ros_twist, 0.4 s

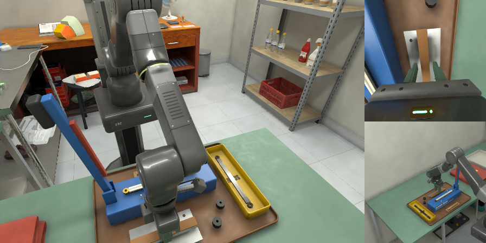R 669 -62 41, 0 0 -100, 100 -8 0, 39. Base. Camera 928 -133 573, -73 35 -59, 44 90 -1

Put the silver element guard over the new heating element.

twist: {linear: {x: -0.002, y: 0.001, z: -0.038}, angular: {x: 0.00, y: 0.00, z: 0.00}}
gripper: {position: 0.039}
cmd_vel: {linear: {x: 0.000, y: 0.000}, angular: {z: 0.000}}
